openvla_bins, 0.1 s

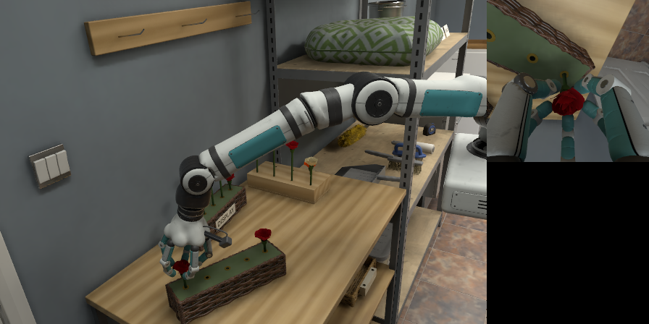R -149 253 954, -19 89 41, -96 -7 -28, 41, tips 0 -28 146, 26 -9 146, 17 23 147, -17 24 146, -28 -9 147. Base. Camera 744, -8 -91 -40

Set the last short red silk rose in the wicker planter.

128 129 129 128 128 127 42 128 128 128 128 128 128 128 128 128 128 128 128 128 128 128 128 128 128
